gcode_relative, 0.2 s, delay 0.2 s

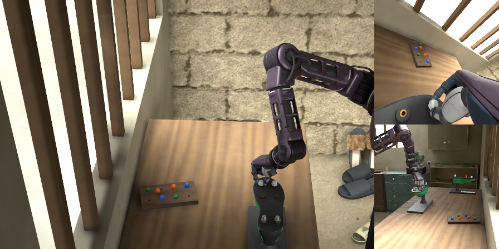R 451 -192 166, 1 0 -100, 17 -99 0, 2, tips 6 28 103, 14 49 105, 6 37 53, -8 35 47, -18 35 43. Base. Camera 1427 904 1451, -44 -68 -59, -83 56 -3

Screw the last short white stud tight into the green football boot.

G91 G1 X0.0 Y0.0 Z0.0 A0.0 B0.0 C0.0 S0.0
M100 (thumb) 1.3 0.2 -0.3
